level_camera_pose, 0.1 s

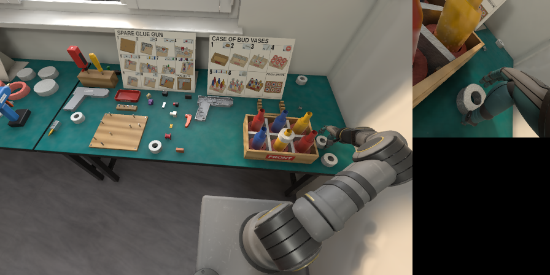R 545 737 460, 0 100 0, 9 0 100, 72, tips 13 -3 104, 18 81 106, 3 81 105. Base. Head 4 57. Camera 770, 0 84 54, 100 0 0
R636684365500600500509500600072t500500500i500500500m500500500 B500500500 E500500

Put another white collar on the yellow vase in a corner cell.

R636686365500600500509500600072
